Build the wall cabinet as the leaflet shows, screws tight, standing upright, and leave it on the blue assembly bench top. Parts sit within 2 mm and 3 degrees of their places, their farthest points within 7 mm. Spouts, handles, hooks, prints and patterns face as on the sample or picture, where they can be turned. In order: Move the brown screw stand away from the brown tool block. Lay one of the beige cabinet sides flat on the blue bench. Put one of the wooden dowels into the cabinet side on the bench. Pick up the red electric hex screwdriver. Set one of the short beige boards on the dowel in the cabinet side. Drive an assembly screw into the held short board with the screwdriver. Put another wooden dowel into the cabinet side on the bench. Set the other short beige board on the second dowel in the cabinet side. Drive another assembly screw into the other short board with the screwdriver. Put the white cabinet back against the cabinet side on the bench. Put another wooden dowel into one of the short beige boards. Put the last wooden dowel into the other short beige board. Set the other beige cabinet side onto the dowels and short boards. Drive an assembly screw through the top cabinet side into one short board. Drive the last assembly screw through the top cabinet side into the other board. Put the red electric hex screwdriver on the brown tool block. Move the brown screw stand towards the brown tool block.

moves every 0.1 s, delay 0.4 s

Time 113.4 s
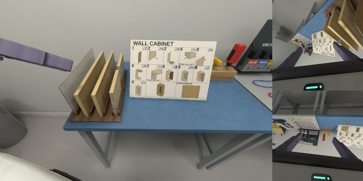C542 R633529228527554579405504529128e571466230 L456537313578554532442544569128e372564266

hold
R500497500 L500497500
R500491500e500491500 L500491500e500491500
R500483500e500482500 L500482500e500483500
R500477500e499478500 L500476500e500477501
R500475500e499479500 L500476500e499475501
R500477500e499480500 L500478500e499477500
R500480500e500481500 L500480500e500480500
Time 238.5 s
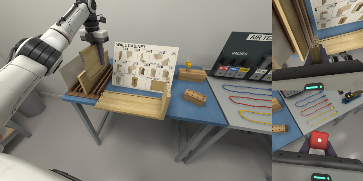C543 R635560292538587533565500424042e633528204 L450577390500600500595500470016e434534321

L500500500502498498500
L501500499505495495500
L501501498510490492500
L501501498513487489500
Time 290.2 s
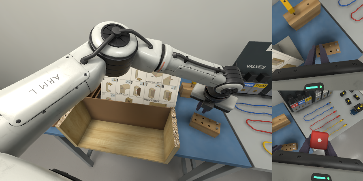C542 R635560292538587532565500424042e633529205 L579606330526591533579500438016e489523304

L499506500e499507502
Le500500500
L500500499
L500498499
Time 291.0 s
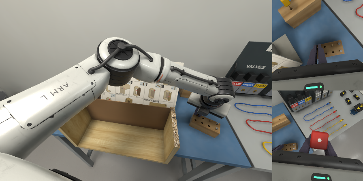C542 R635560292538587532565500424042e633529204 L579615330526591534579500439006e490530304

L473460485
L465459480e467461507
L461458478e464461504
L460458477e463465501
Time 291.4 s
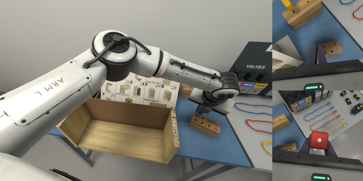C542 R635560292538587532565500424042e633529204 L577607329526590534579500439006e488525305

L460459477e463469499
L460460477e463472497
L459465476e464475495
L460473477
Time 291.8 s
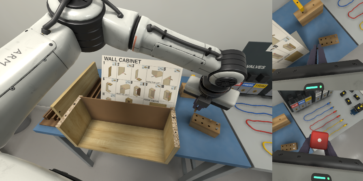C542 R635560292538587532565500424042e633529204 L564589321527590534579500439006e474509308

L467489481
L477505486
L488515493
L496517498
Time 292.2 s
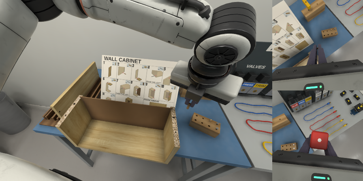C542 R635560292538587532565500424042e633529205 L546571311527590534579500439006e457496307

L499511499
hold
hold
hold
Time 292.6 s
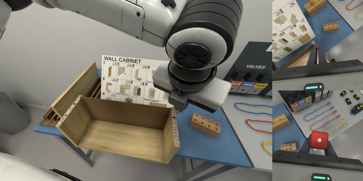C542 R635560292538587532565500424042e633529205 L536571305526590534579500439006e449494307

L500502501
L499505501
L499506501
L500505500
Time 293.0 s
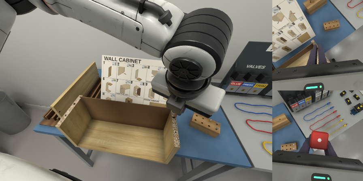C542 R635560292538587532565500424042e633529205 L535574304526591534579500439006e450495308

L500506500
L499506500
L499505500
L500505500
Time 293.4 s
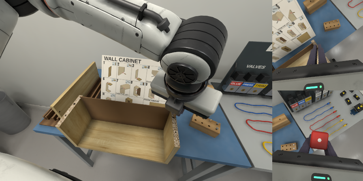C542 R635560292538587532565500424042e633529205 L535576305526591534579500439006e450495308

L500505500
hold
hold
hold
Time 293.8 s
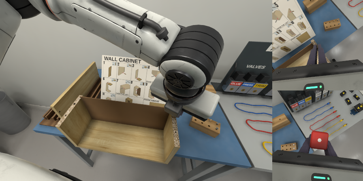C542 R635560292538587532565500424042e633529205 L535578305526590534579500439006e450496309

L500501500500500500510
L500500500500500500509
hold
L500500500499500500500e500497498
L499499500497500502500
L499497499494500505500
L499495498488500509500
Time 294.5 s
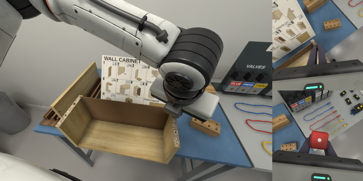C542 R635560292538587532565500424042e633529205 L535578305526590534579500439006e451496309

L498494498484500512500
L498495497487500510500
L499496498492500507485
L499498499496500503500
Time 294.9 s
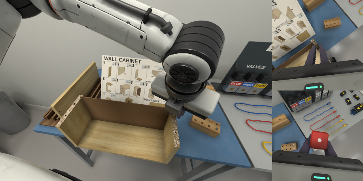C542 R635560292538587532565500424042e633529205 L535578305522593530579500439015e451496309

hold
hold
L500500500
L500504500
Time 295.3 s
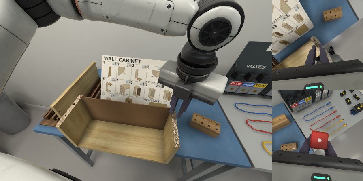C542 R635560292538587532565500424042e633529204 L534576304508599511579500439015e455500310

L500508500
L500510500
L500511500
L500515500
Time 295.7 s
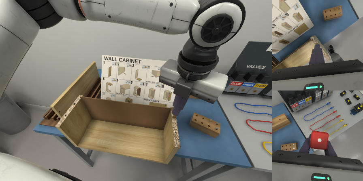C542 R635560292538587532565500424042e633529205 L534576304508599510579500439000e455501311

L500516500
L500517500
L500518500e503505502
L500516500e503504501
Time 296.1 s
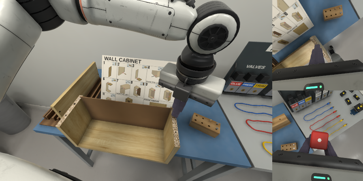C542 R635560292538587532565500424042e633529205 L534579304508599511579500439000e456502311

Le503505502
hold
L499516500
L499515500
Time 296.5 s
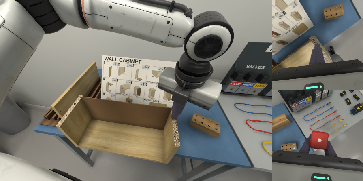C542 R635560292538587533565500424042e633530205 L535581304509599511579500439000e456503312

L499508500
L499501500
L500493500
L500484500500501500516
L502479500
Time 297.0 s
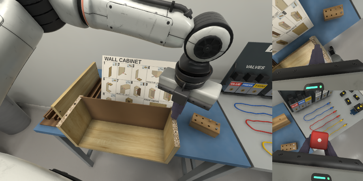C542 R635560292538587533565500424042e633530205 L535581304509599511579500439000e456503312

L509479503500503499500
L526489508501510496500e513502498
L543502513502517494500e522511500
L550513515502520493500e528519502
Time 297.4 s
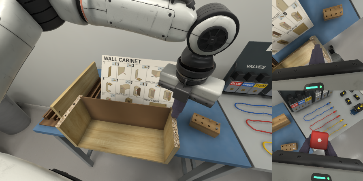C542 R635560292538587532565500424042e633529204 L534578304508599510579500438000e456501311

L551520515503520493500
L550525515504519492500
L549528514505519492500
L549529515505519492500
